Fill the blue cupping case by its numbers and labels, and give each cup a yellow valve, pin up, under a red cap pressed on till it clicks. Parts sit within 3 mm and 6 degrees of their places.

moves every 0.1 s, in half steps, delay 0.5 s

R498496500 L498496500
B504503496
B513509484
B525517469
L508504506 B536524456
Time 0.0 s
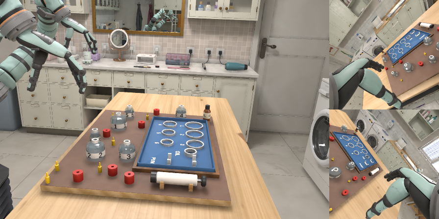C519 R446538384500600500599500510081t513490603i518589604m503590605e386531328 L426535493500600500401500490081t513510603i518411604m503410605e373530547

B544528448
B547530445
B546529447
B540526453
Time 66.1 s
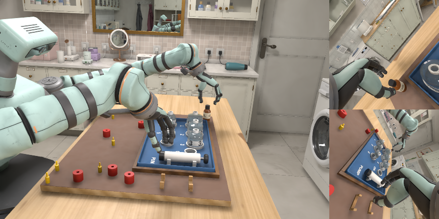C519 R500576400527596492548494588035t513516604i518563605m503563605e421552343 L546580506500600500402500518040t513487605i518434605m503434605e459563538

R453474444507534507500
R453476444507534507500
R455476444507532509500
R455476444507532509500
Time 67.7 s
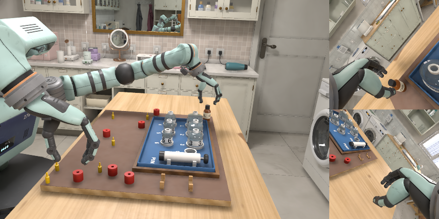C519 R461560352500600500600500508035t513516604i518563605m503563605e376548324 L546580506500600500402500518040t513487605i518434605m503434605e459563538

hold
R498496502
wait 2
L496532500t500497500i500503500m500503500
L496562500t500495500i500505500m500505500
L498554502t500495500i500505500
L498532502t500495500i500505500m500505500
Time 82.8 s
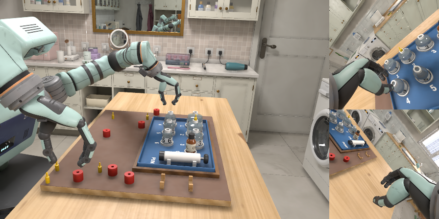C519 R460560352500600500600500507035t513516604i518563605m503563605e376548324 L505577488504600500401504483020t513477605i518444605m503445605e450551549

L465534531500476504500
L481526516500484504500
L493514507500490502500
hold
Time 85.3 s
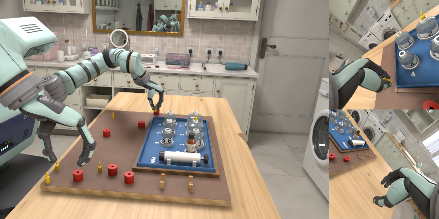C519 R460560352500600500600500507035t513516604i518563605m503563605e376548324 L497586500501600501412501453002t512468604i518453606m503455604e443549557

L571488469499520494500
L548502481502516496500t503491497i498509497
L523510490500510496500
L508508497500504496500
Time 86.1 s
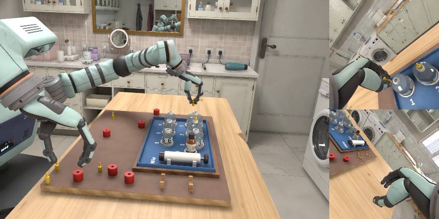C519 R461560351500600500600500507035t513516604i518563605m503563605e376548324 L530575486504600501401504486001t512468604i519453606m503455604e458555537

L499514494
L498514496
L498512500
L498510502
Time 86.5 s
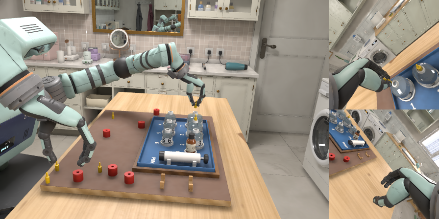C519 R460560352500600500600500507035t513516604i518563605m503563605e376548324 L531576485506600501401506488001t512468604i518453606m503455604e458556537

L496508502
L496504502
L498500500
hold
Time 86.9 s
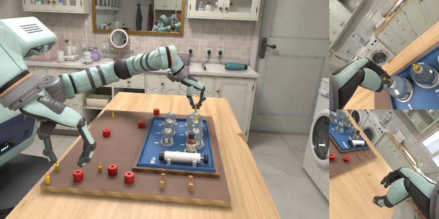C519 R460560351500600500600500507035t513516604i518563605m503563605e376548324 L531579484506600501401506488001t512468604i518453606m503455604e458557537

hold
Lt503493498i500508497m500501500
L498498502t501498499i500503499
Lt500501500i500499500m500499500
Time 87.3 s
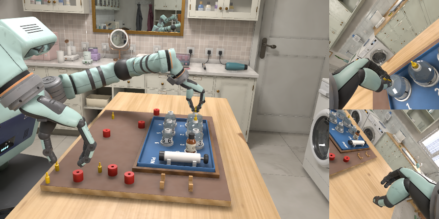C519 R460560352500600500600500507035t513516604i518563605m503563605e376548324 L531581485506600501401506488001t512468604i518453606m503455604e458558538

Lt500501500i499498500m500498500
L496494500t500501500i499498500m500497500
L496490500t500502500i500498500m500497500
L498478502t500506500i500493499m500493500
L494466503500504500500t500507500i500493499m500492500
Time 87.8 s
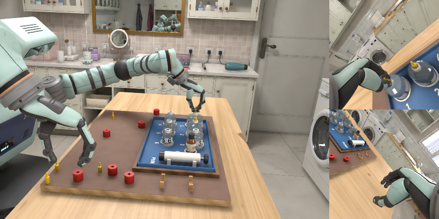C519 R460560352500600500600500507035t513516604i518563605m503563605e376548324 L531581485506600501401506488002t513469604i518453606m503455605e459558538

L480458506500516500500t500505500i500495499
L463456510500526500500m500496501
L443468515500532502500
L431486518500534502500
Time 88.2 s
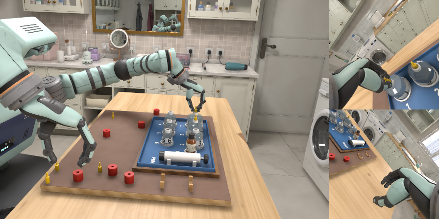C519 R460560352500600500600500507035t513516604i518563605m503563605e376548324 L531580484506600501401506488007t512471604i518450606m503452604e458557537

L426500521500536502500i500501500
L426508521500536502500
L425512519500536504500
L425516519502536504500
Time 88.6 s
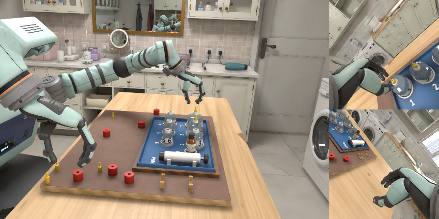C519 R460560351500600500600500507035t513516604i518563605m503563605e376548324 L526572486506600500400506502020t512477604i518444605m503445605e455555543

L425518519502536504500
L425516519500536504500
L425516519500536504500
L427518519500536504500
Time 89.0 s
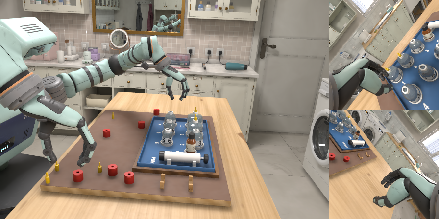C519 R460560352500600500600500507035t513516604i518563605m503563605e376548324 L512573489506600499403506525020t512477604i518444605m503444605e448556554

L427518519500536504500
L425516519500536504500
L425516519500536504500
L425518519500536504500
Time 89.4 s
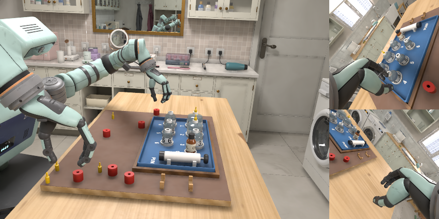C519 R460560352500600500600500507035t513516604i518563605m503563605e376548324 L494577494504600500415504553020t512477604i518445605m503444605e434557568

L427518517500536502500
L427518517500536502500
L429520519500536504500
L435520518500534504500
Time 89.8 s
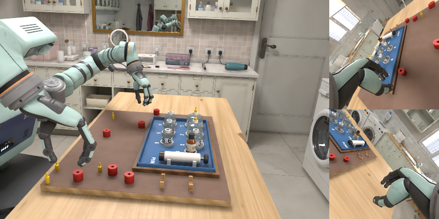C519 R460560352500600500600500507035t513516604i518563605m503563605e376548324 L478581498503600500433502574020t512477604i518445605m503444605e418554575

L451518513500526504500
L469514507500516502500
L484508503500508502500
hold
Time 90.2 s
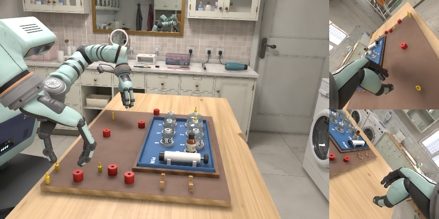C519 R460560352500600500600500507035t513516604i518563605m503563605e376548324 L462586501502600500455501589020t512477604i518445605m503444605e402549577

hold
hold
L496516502t500495500i500504500m501505500
L496534504e504508504
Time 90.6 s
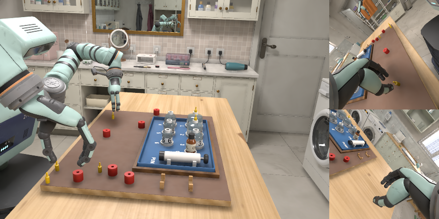C519 R460560352500600500600500507035t513516604i518563605m503563605e376548324 L453590503501600500471500596020t512477604i518445605m503444605e396548577

L498530504i500504500m500505500
L498516502t500496500i500504500m500505500
L498506500t500496500i500504500m500505500
Lt500496500i500505500m500506500
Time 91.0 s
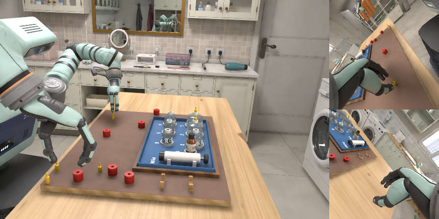C519 R460560352500600500600500507035t513516604i518563605m503563605e376548324 L453591504500600500471500596020t512477604i518445605m503444605e396548577

Lt500501500i500502500m500506500
L498494502t500499499m500501499
L502484500500498500500t501494498i500503499m500500499
L510470497500494498500t502489497i500505498m500500499
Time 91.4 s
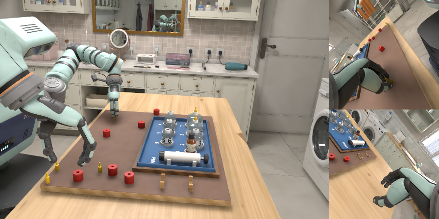C519 R461560352500600500600500507035t513516604i518563605m503563605e376548324 L453597504500600500471500596008t513471604i518450605m503451606e396549578

L535458491498486498500i500506498m500501499
L563454482498478498500i499507497
L582460474498472498500i499508497m500501499
L592466473498470498500m500501500
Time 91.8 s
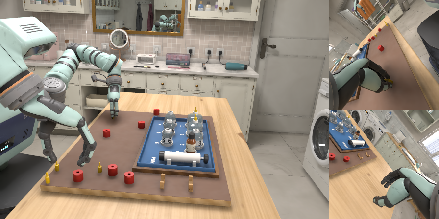C519 R460560352500600500600500507035t513516604i518563605m503563605e376548324 L453596504500600500471500596005t512471604i518452606m504456605e396549578

L596468473498470496500
L594472471498470496500
L594472471498472496500
L596474471498472496500
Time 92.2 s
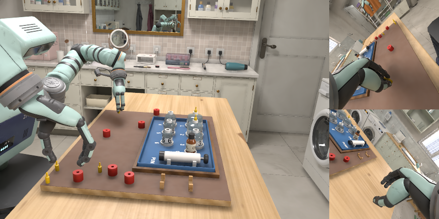C519 R460560352500600500600500507035t513516604i518563605m503563605e376548324 L463588501501600499459501591002t512468604i518451606m504456604e409551577

L594478471498470496500e574512449
L588482474498472496500e563504448
L564488480499480494500
L539496486500486496500
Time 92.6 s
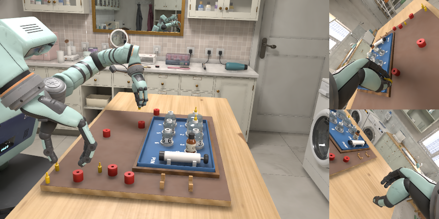C519 R461560352500600500600500507035t513516604i518563605m503563605e376548324 L485582495501600498440503580001t512468604i518451605m504457604e430559570

L518498494
L504498500500498498500
hold
L498498502
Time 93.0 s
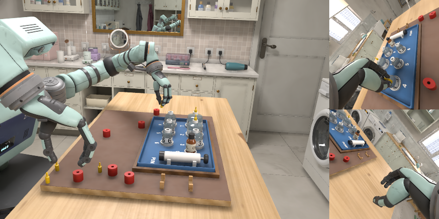C519 R461560352500600500600500507035t513516604i518563605m503563605e376548324 L505578489503600496425505566001t512468604i518451605m504457604e444560560

L498500502
L498506502
L498512502
L498514502
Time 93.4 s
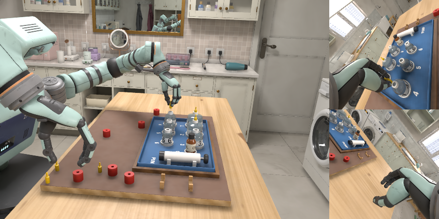C519 R460560352500600500600500507035t513516604i518563605m503563605e376548324 L508578488504600496423506563001t512468604i518451605m504457604e445560558

L498510502
L498510500
L498510500
hold
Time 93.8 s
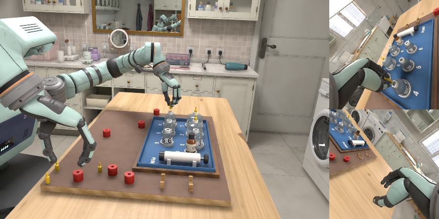C519 R460560352500600500600500507035t513516604i518563605m503563605e376548324 L509579488505600496423506563001t512468604i518451605m504457604e445561559

hold
L498498500
hold
hold
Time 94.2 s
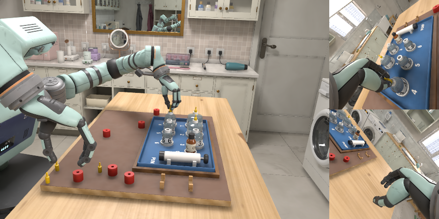C519 R460560352500600500600500507035t513516604i518563605m503563605e376548324 L509582488505600496423506563001t512468604i518451605m504457604e445562560

hold
Lt501496499i500504499
Lt501500500i500501500
L498498500t500501500i500499500m500499500
Lt500502500i500498500m500498500
L496494502t500502500i500498500m500497500
L496490502t500503500i500497500m500496500
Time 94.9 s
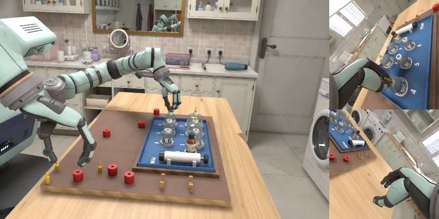C519 R460560352500600500600500507035t513516604i518563605m503563605e376548324 L509583488504600496423506563002t512468604i518451606m504457604e445562560

L498478500t500506500i500495500m500490501
L495468494500502500500
L484466475500510500500m500493501
L469468451500520500500
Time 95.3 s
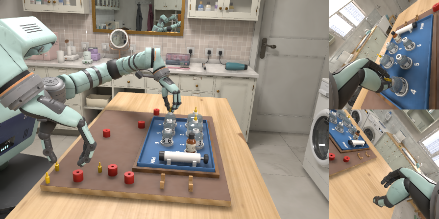C519 R460560352500600500600500507035t513516604i518563605m503563605e376548324 L509583488504600496423506563006t512470604i518449606m503455604e445562560

L455482428502526500500
L446494413502530500500t500501500i500500499
L443502407502532500500
L443506407500532502500
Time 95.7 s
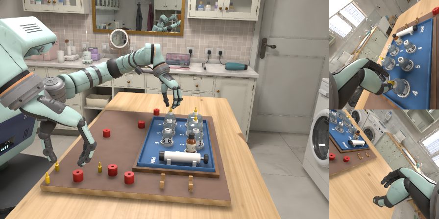C519 R460560352500600500600500507035t513516604i518563605m503563605e376548324 L507578486504600496425506566018t512476604i518444606m503446605e446561558

L443510407500532502500
L443510407502532502500
L443510407502532500500
L441508407500532500500
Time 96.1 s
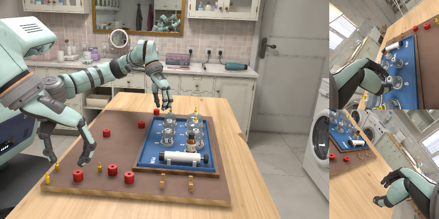C519 R460560352500600500600500507035t513516604i518563605m503563605e376548324 L497576467504600497441504581019t512476604i518444605m503445605e452560550

L441508409500532502500
L443510409500532502500
L443512409500532502500
L443514409500532500500
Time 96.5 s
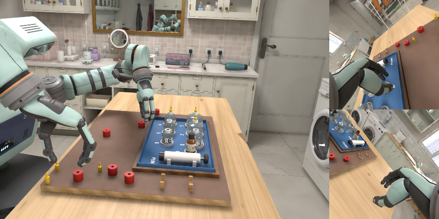C519 R460560352500600500600500507035t513516604i518563605m503563605e376548324 L484579446502600499462502593020t512477604i518444605m503445605e460561536

L445520411500532500500
L450526420500530500500
L465530447500522500500
L479528474498514500500
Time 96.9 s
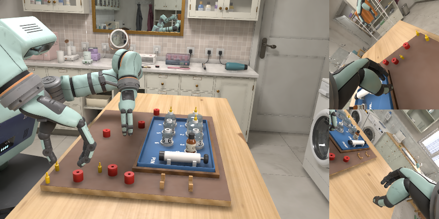C519 R460560351500600500600500507035t513516604i518563605m503563605e376548324 L473581428501600499483501599020t512477604i518444605m503445605e464562523

L491516493498508500500
hold
hold
L498496502
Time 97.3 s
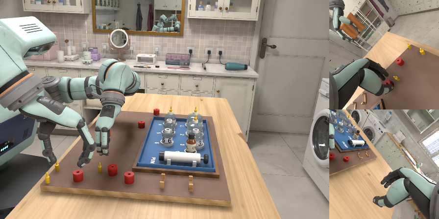C519 R460560351500600500600500507035t513516604i518563605m503563605e376548324 L462588408500600501508499600020t512477604i518444605m503445605e466566501

L498500502t500498500i500501500m500503500
L498516502t500496500i500503500m500505500
L498530504m500505500
L498528504t500496500i500503500m500505500
L498516502t500496500i500504500m500505500
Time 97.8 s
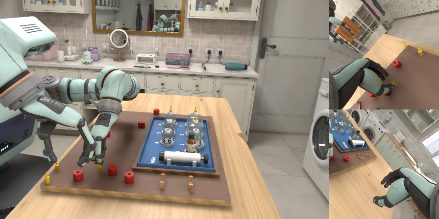C519 R460560351500600500600500507035t513516604i518563605m503563605e376548324 L461590407500600500511500599020t512477604i518444605m503445605e466568499

L498506502m500505500
Lt500496500i500504500m500505500
Lt500496500i500504500m500505500
Lt500499500i500501500m500502500
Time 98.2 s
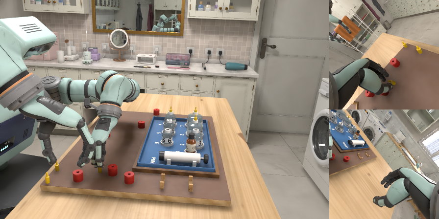C519 R460560351500600500600500507035t513516604i518563605m503563605e376548324 L461595407500600500511500599013t512473604i518447605m503449605e467572500

Lt501497499i499502499m500500499
L498494502t501493497i499504498m500501498
L500482502500498500500t501491497i499505498
L505466506500492500500i500506498m500502499
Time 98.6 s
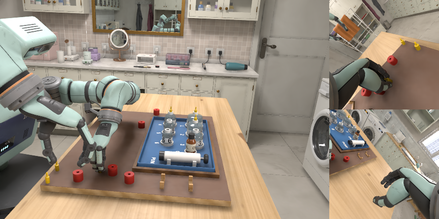C519 R460560351500600500600500507035t513516604i518563605m503563605e376548324 L461597407500600500511500599005t512470604i518450605m503455606e467572500

L524450518498484500500i500507498
L545442532498476500500t502494498
L564452544498470498500
L577464551498468498500
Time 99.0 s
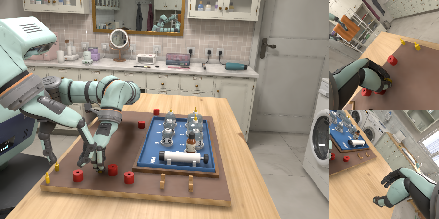C519 R460560351500600500600500507035t513516604i518563605m503563605e376548324 L461596407500600500511500599002t512468604i518450605m503457604e467571500

L583474552498468500500
L583480552498468498500
L583484554498468498500
L585484554498468498500
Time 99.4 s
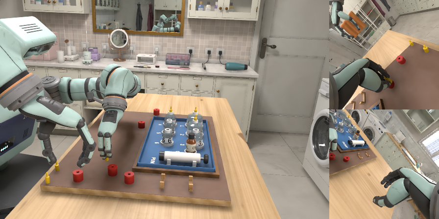C519 R460560351500600500600500507035t513516604i518563605m503563605e376548324 L467587410500600499500501600000t512467604i518450605m503458604e466566504

L583484554498470498500
L583484554500470498500
L585486552500468498500
L583486552498468498500
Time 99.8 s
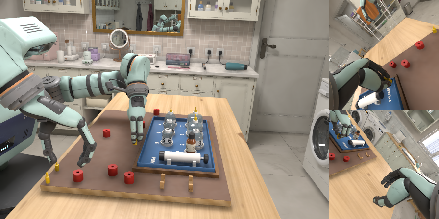C519 R460560351500600500600500507035t513516604i518563605m503563605e376548324 L485581421501600498475502597000t512467604i518450605m503459604e466563513

L581488553498468496500
L575490549498470496500
L556496535498478498500
L534500521500486498500
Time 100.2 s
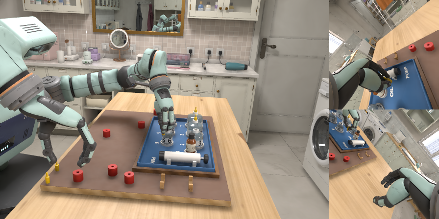C519 R460560351500600500600500507035t513516604i518563605m503563605e376548324 L507578434502600497451504587000t512467604i518450605m503459604e465561518

L515500511
hold
hold
L494504503
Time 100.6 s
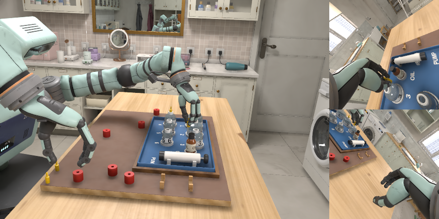C519 R460560351500600500600500507035t513516604i518563605m503563605e376548324 L524577445503600496432506573000t512467604i518450605m503459604e465561518

L492512505
L494514505
L496514502
L498512500
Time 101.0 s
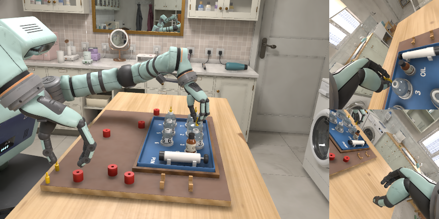C519 R460560351500600500600500507035t513516604i518563605m503563605e376548324 L528577447504600496429506570000t512467604i518450605m503459604e465561518

L498508502t503494498i499507497m500501500
L496504502
hold
hold
